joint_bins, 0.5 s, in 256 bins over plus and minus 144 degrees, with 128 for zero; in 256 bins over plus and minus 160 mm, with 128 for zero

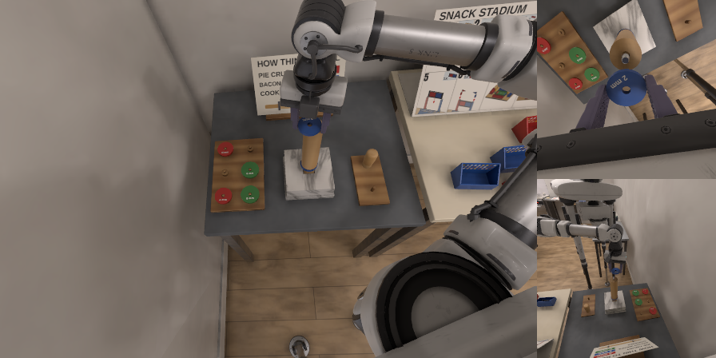R joints 72 109 -76 123 -67 91 89, 614 -39 328, 0 0 -100, -57 -82 0, 49. Torso joints 667. Camera 306 130 809, 42 -8 -90, -35 -93 -8

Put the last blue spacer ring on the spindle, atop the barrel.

128 127 126 125 126 128 125 104 128
